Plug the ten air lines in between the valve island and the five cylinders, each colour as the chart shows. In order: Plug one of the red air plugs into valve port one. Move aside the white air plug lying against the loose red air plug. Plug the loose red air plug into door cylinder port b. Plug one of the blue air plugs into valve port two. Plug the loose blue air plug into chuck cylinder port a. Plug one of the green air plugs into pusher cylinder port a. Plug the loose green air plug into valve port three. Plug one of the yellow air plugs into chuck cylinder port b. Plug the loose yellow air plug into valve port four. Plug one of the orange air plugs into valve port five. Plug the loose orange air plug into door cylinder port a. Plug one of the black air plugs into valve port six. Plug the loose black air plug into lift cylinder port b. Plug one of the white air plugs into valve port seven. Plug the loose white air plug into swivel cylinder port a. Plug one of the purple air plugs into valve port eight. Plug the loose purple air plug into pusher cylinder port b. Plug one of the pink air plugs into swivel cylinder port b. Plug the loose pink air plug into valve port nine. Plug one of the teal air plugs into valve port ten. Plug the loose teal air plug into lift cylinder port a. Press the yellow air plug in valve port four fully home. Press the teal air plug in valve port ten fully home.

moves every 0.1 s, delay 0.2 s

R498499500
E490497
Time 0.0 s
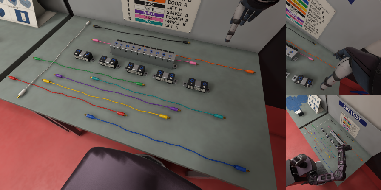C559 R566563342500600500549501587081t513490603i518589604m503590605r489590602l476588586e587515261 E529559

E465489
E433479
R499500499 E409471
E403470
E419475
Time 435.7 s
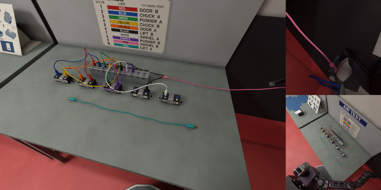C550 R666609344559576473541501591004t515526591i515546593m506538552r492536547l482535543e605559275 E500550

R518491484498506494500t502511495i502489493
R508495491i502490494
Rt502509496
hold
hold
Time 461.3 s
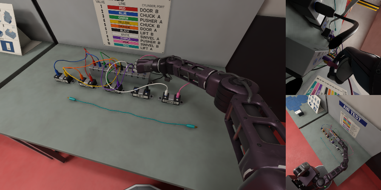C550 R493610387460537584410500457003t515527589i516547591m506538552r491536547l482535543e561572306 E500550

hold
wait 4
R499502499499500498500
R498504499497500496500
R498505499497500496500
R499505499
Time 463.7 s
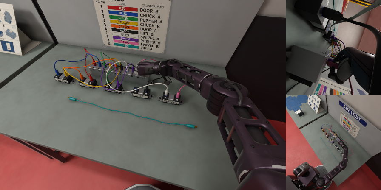C550 R493615388456541580411488457002t513528589i516548591m506538553r491536547l482535543e556578306 E500550

R500513501
hold
hold
hold
hold
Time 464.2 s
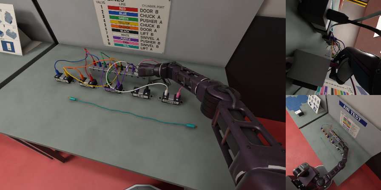C550 R493617388454541579411484457002t510529589i516548591m506538553r491536547l482535543e554580307 E500550

hold
R500505501501501498500
R500502501502501495500
R500499501503500494500
R500497500503500493500
R500497500
Rt506520488
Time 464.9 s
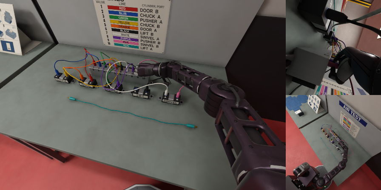C550 R493616388457541580410491457002t513528589i516548591m506538553r491536547l482535543e557577306 E500550

hold
hold
Rt503511495i502488494
Rt499500500i500499500
Rt499498500i500502500
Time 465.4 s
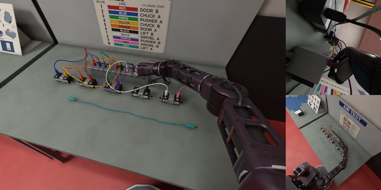C550 R493616387458542581410493457002t514528589i516548592m506538553r491536547l482535543e557577306 E500550

Rt500496500i500504500
Rt500491501i499510499m500499502r500500501l500500501
Rt501493501i499510499m500499505r500500503l501498502
R499499499t501497500i499507499m500499506r500499504l500499504
Ri499501500m500500506r500498506l500499503
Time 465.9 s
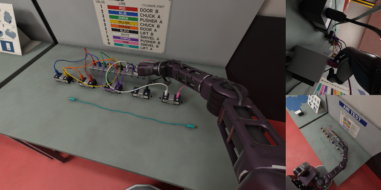C550 R493616388458542581410493457015t513520591i515558591m506537555r492536548l482534544e557577306 E500550

R500497497t500501500
R502495493m500500503l500500501
R505490488r500500502l500500501
R508484483500501500500l500500501
R508475482499504500500l500500501
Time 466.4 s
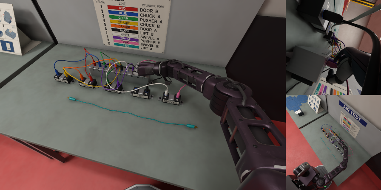C550 R494614386458541581410493457016t514520590i514559591m506537562r492534555l482533547e562575305 E500550

R506465485499508501500l501500501
R503457489498511501500l501500501
R501453491497513502500l500500501
R501456493497513502500l500500501
R501464494498511501500l500500501
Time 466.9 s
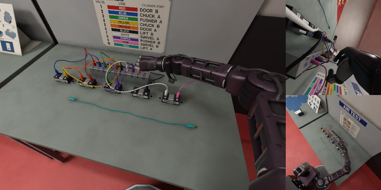C550 R498599380468543585406491468015t514520590i514559591m506537562r492534556l482533549e573565302 E500550

R501475496499508500500
R500487498
hold
hold
hold
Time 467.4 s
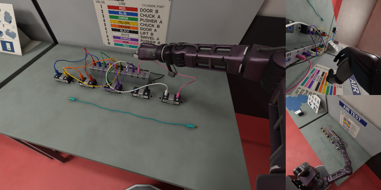C550 R499586378479545587402489482015t514520590i514559591m506537562r492534556l482533550e577548301 E500550

hold
hold
R498500499
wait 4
B499506496
B498517488
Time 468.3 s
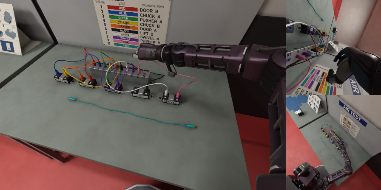C550 R499586378479545587402489482015t514520590i514559591m506537562r492534556l482533550e576548301 E500550

R497499498500500500500 B497529479
B496540471
B495549464
B494557458
B493563454
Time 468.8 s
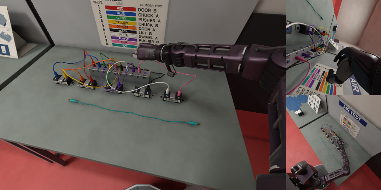C550 R498586378479545587402489482015t514520590i514559591m506537562r492534556l482533550e574548300 E500550

B493567451
B494566452
B494565452
B494562455
B495556459
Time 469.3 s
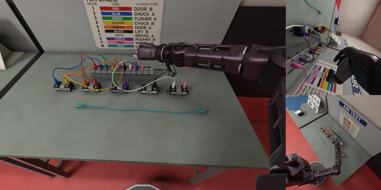C550 R499586378479544587402489482015t514520590i514559591m506537562r492534556l482533550e575549300 E500550

B496548465
B496538472
B496527480
B498515488
hold
